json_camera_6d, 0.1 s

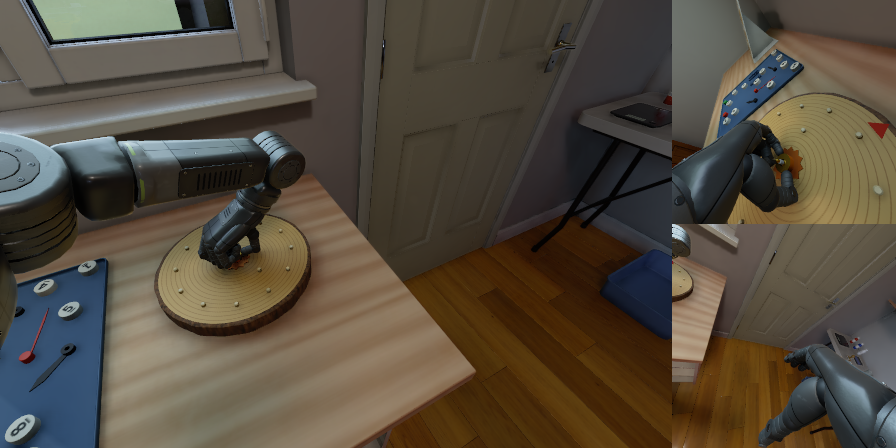R 389 12 135, 1 75 66, 5 -66 75, 96, tips 15 -12 123, 21 106 124, 4 106 125, -13 107 122, -28 104 102. L -192 68 583, 1 76 65, 90 -29 32, 13, tips 17 -27 107, 17 -66 108, 7 -43 74, -10 -40 66, -21 -39 59. Base. Head 3 29. Camera 464, -1 -76 -65
{"right": {"position": [0.389, 0.012, 0.135], "rotation": [-0.999, -0.027, 0.045, 0.052, -0.658, 0.751], "gripper": 0.096, "thumb": [0.015, -0.012, 0.123], "index": [0.021, 0.106, 0.124], "middle": [0.004, 0.106, 0.125], "ring": [-0.013, 0.107, 0.122], "little": [-0.028, 0.104, 0.102]}, "left": {"position": [-0.192, 0.068, 0.583], "rotation": [-0.433, -0.583, 0.687, 0.901, -0.289, 0.323], "gripper": 0.013, "thumb": [0.017, -0.027, 0.107], "index": [0.017, -0.066, 0.108], "middle": [0.007, -0.043, 0.074], "ring": [-0.010, -0.040, 0.066], "little": [-0.021, -0.039, 0.059]}, "base": [0.000, 0.000, 0.000], "head": [0.052, 0.510]}

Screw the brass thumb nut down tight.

{"right": {"position": [0.389, 0.013, 0.135], "rotation": [-0.999, -0.027, 0.045, 0.052, -0.658, 0.751], "gripper": 0.096, "thumb": [0.015, -0.012, 0.123], "index": [0.021, 0.106, 0.124], "middle": [0.004, 0.106, 0.125], "ring": [-0.013, 0.107, 0.122], "little": [-0.028, 0.104, 0.102]}, "left": {"position": [-0.192, 0.068, 0.583], "rotation": [-0.439, -0.581, 0.685, 0.898, -0.293, 0.328], "gripper": 0.014, "thumb": [0.017, -0.024, 0.107], "index": [0.017, -0.065, 0.108], "middle": [0.007, -0.044, 0.074], "ring": [-0.010, -0.040, 0.065], "little": [-0.022, -0.040, 0.058]}, "base": [0.000, 0.000, 0.000], "head": [0.053, 0.509]}
